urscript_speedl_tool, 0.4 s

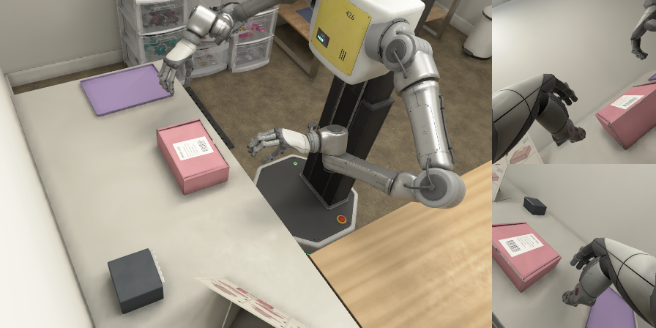R -124 926 1142, -1 98 -18, -67 -14 -73, 59, tips 12 14 134, 25 88 136, 6 89 136, -11 89 131. L 144 931 865, -75 64 -17, 63 77 14, 60, tips 12 -13 134, 25 -88 136, 7 -89 136, -11 -89 131. Base. Camera 1095, 8 75 66, 99 -11 0

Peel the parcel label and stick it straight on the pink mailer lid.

halt
